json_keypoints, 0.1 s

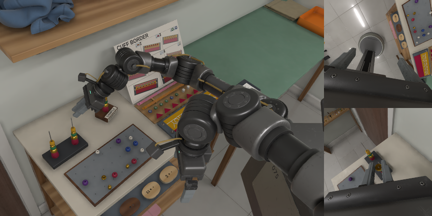R 694 -466 212, 69 16 -71, 22 -97 0, 18. L 383 -56 446, 0 0 -100, 0 -100 0, 110. Base. Camera 536 291 1060, -15 -67 -73, -99 9 12
{"right": {"points": [611.1, -485.1, 297.0, 689.5, -447.4, 212.2, 698.0, -484.5, 212.1]}, "left": {"points": [382.5, -56.4, 566.0, 382.6, -121.3, 446.0, 382.5, 8.7, 446.1]}, "base": [0.0, 0.0, 0.000]}

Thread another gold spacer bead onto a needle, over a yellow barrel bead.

{"right": {"points": [624.3, -481.0, 293.5, 703.3, -446.1, 208.6, 710.5, -477.5, 208.5]}, "left": {"points": [382.7, -56.2, 566.0, 382.7, -121.2, 446.0, 382.6, 8.8, 446.0]}, "base": [0.2, -0.1, 0.000]}
